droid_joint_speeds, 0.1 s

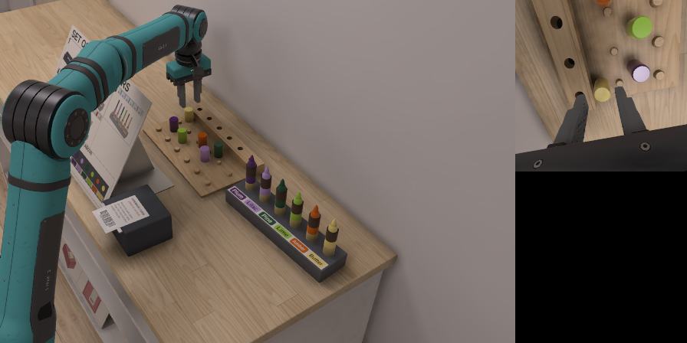R joints -33 22 80 0 79 -56, 744 435 83, 0 -1 -100, -100 2 0, 35. Base. Camera 61 -710 971, 48 59 -65, 80 -60 5

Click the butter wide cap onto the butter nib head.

[0.00, 0.00, 0.00, 0.00, 0.00, 0.00, 0.68, 0.000, 0.000, 0.00]
